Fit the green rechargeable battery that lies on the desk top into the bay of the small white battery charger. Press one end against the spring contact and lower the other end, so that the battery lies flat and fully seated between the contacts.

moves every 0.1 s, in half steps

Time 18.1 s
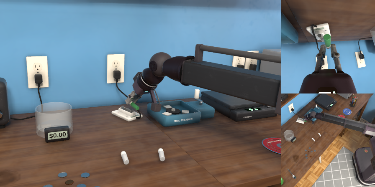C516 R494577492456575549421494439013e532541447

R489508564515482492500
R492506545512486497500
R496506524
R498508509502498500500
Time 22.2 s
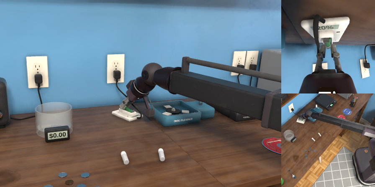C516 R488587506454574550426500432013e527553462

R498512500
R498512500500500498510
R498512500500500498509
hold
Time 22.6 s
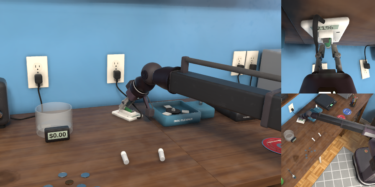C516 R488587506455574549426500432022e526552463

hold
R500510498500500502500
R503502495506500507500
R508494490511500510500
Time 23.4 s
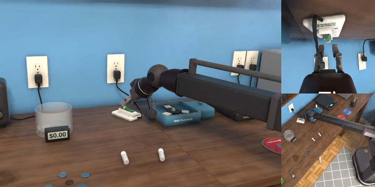C516 R490583504449566556426500433022e531552457

hold
hold
R500512498500500500478
hold
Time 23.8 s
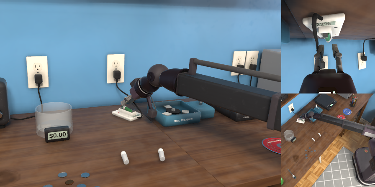C516 R490583504449565556426500433021e531552457

hold
hold
hold
hold
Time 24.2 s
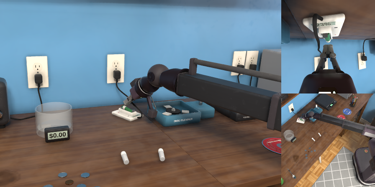C516 R490583504449565556426500433000e531552457

R498512500
R498520500495500495500
R498528500492500492500
R498528500492500492500
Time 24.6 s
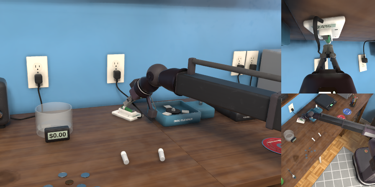C516 R490584504451569554426500433000e530552458

R498526500492500492500
R498522500492500494500
R498518500495500495500
hold
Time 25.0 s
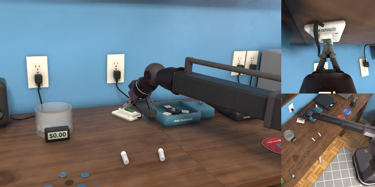C516 R490586504454573550426500433000e528552460

hold
hold
R498512499
R498500499e500484500
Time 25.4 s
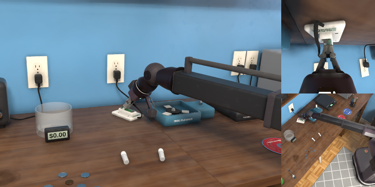C516 R490586504455574550426500433000e528552460

R498482500e500468500
R500464500e502458500
R500454498e505454497
R498454499e505456495
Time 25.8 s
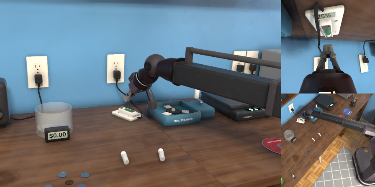C516 R490578504454573551426500433000e528544460

R498458499e501456498
R500462498e500456500
R500468498e499456502
R498484499e497468503
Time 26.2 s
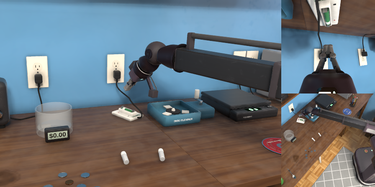C516 R490568504455573550426500433000e528534460

R498502500
hold
hold
hold
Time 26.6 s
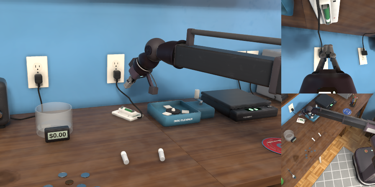C516 R490567504455574550426500433000e528532461

R498510499500500500540
R498510499500500500540
R500510498500500500540
R500512498500500500540
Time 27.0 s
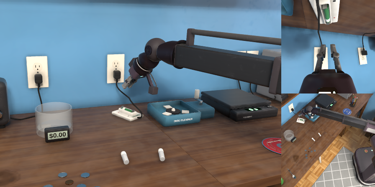C516 R490567504455574550426500433018e528532460

R498512499500500500540
R498512499500500500539
hold
hold
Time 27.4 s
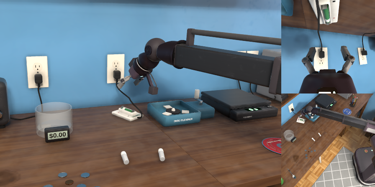C516 R490567504455574550426500433069e528532460

hold
hold
hold
hold
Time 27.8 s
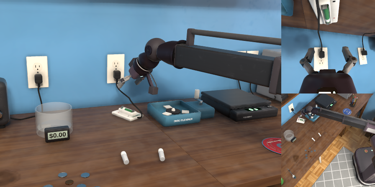C516 R490567504455574550426500433070e528532460

hold
hold
hold
hold
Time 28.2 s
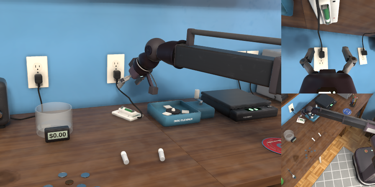C516 R490567504455574550426500433070e528532460

hold
hold
hold
hold
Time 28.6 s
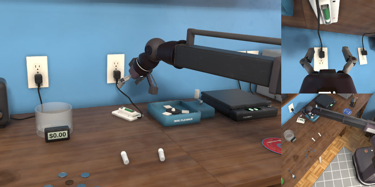C516 R490567504455574550426500433070e528532460

hold
hold
hold
hold
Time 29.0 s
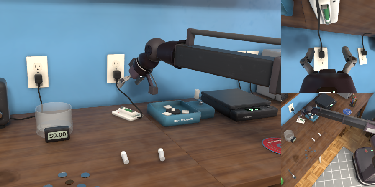C516 R490567504455574550426500433070e528532460

hold
hold
hold
hold
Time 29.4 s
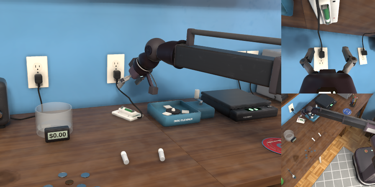C516 R490567504455574550426500433070e528532460

done
